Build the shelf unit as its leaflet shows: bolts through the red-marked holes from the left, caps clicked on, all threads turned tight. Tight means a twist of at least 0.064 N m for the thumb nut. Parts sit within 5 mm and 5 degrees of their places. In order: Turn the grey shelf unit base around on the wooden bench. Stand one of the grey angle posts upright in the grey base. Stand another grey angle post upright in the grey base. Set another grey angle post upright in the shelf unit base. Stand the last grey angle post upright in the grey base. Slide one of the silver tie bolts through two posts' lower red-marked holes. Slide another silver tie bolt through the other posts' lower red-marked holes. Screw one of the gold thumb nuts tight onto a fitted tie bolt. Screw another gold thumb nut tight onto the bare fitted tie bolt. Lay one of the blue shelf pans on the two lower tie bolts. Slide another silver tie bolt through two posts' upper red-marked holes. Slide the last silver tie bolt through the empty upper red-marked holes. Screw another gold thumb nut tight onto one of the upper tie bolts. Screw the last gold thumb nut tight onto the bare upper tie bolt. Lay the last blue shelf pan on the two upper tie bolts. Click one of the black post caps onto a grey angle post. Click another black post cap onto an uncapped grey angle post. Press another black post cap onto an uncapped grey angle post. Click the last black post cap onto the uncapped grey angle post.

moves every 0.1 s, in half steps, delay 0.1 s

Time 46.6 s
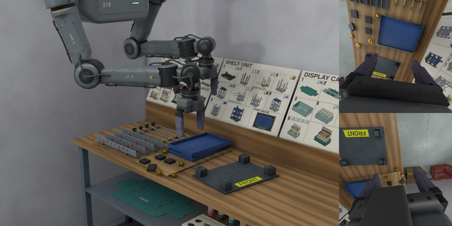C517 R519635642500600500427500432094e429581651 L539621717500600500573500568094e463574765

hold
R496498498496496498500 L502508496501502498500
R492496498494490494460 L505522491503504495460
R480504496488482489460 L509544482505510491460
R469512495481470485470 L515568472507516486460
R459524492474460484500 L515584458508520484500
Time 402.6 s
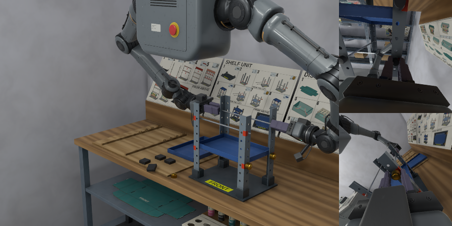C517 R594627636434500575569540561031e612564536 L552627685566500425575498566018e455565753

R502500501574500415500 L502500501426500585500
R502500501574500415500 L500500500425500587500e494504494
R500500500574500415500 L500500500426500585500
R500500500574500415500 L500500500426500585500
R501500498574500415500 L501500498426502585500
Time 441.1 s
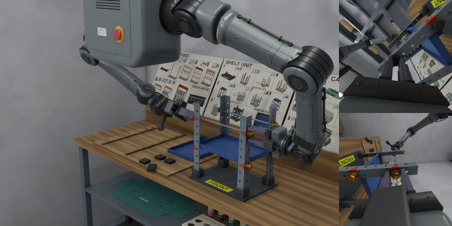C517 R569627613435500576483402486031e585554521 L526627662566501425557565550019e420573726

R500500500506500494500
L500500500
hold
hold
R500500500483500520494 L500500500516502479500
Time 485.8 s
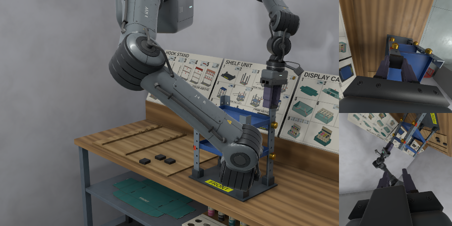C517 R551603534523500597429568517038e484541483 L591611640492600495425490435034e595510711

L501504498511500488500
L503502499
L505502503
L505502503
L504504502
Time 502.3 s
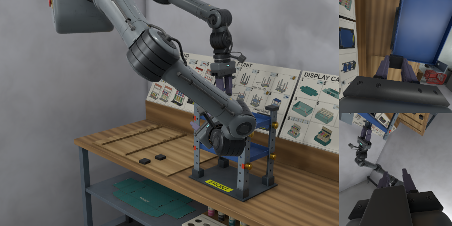C517 R523603581470500596430568478038e492541503 L555611682507599491425500434034e496511727

L503502499512500511500
L502502501
L497502505
L494502506
L496504503
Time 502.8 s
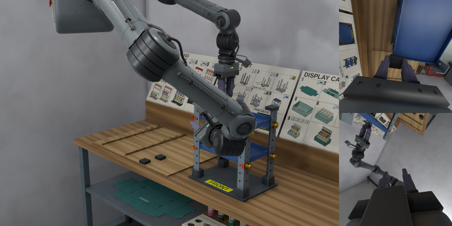C517 R523603581470500596430568478038e492541503 L555612682499600500425499434034e500511718

L499506502
hold
hold
hold
L498508499
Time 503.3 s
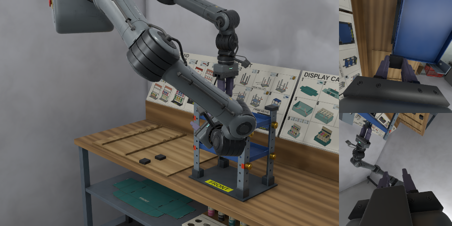C517 R523603581470500596430568478038e492541503 L555613682499600500425499434034e500511718

L498512499
L497516501
L497520501
L496520500
hold
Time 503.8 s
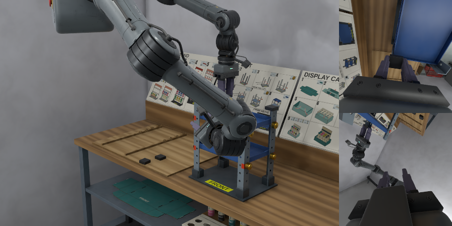C517 R523603581470500596430568478038e492541503 L555613682499600500425499434034e500512718

L493514501
L493508501
L496502500
L497498501
L497492501
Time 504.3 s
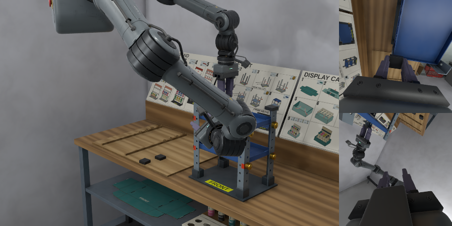C517 R523603581470500596430568478038e492541503 L555613682500600500425500434034e500512719

L500488500
hold
L500494500
hold
hold
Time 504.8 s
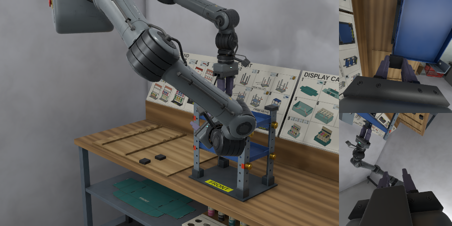C517 R523603581470500596430568478038e492541503 L555612682500600500425500434034e500511719

L500500500
L500504500
L499506502
L499504502502500501514
hold
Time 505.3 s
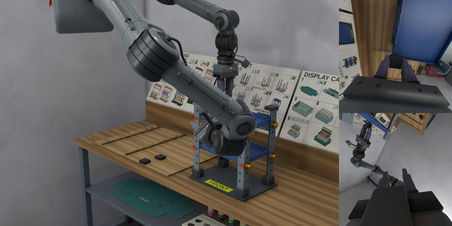C517 R523603581470500596430568478038e492541503 L555613682500600500425500434034e500512719

hold
hold
hold
hold
hold
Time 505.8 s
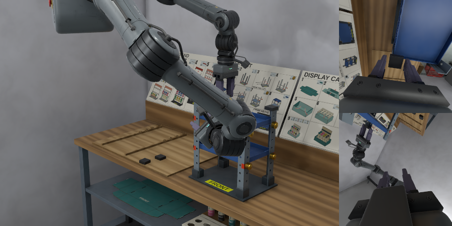C517 R523603581470500596430568478038e492541503 L555613683499600501425500434048e500512718

L500490500
L500476500
L500458500
L500450500
L500456500e502466505
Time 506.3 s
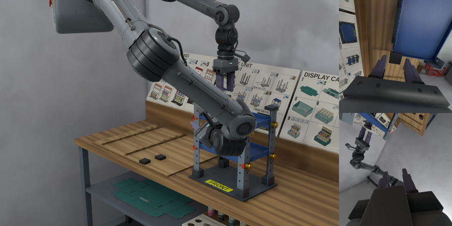C517 R523603581470500596430568478038e492541503 L555606682499600501424500434048e500509720

L500470500e502468501
L500484500e500482500
Le500496500
hold
hold
L484506505
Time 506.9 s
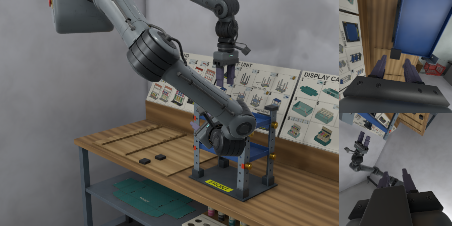C517 R523603581470500596430568478038e492541503 L555600682499600501425500434048e500503720

L462516512
L436532518497498501500
L417544524497496501500
L403556526498496499500
L400564522498496499500
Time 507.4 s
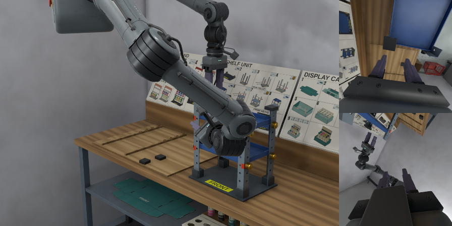C517 R523603581470500596430568478038e492541503 L542607686499600500426499433048e494506731

L399570519499496502500
L402572518499496502500
L403574517500496500500
L407578514500496500500
L410582511500496500500
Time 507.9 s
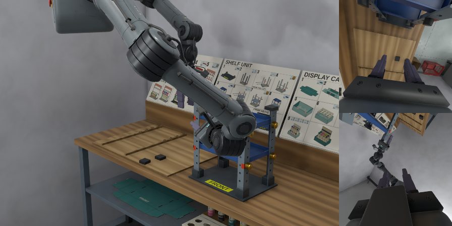C517 R523603581470500596430568478038e492541503 L511628692499600499428499430048e479520746

L411582510500496500500
L412584508500496500500e464546513
L415588507501496498500e466550505
L418590504501496498500e466554500
L422592502500496500500e456562497
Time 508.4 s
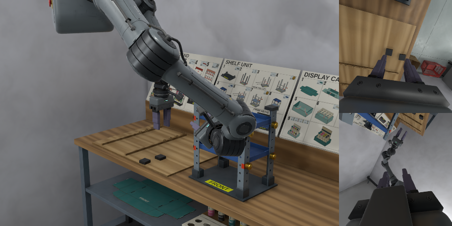C517 R523603581470500596430568478038e492541503 L490650694499600500431499428048e471531748

L436594502500496500500e452568493
L448590500501494498500
L471570498
L493548501
L502524501
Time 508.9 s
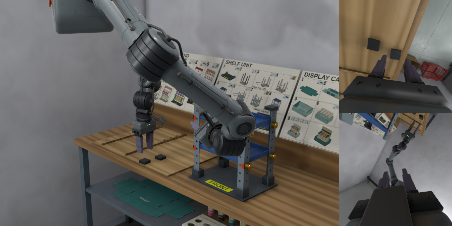C517 R523603581470500596430568478038e492541503 L473674695500600501434500425048e462548745

hold
hold
hold
L500512500498500499500
L500524500
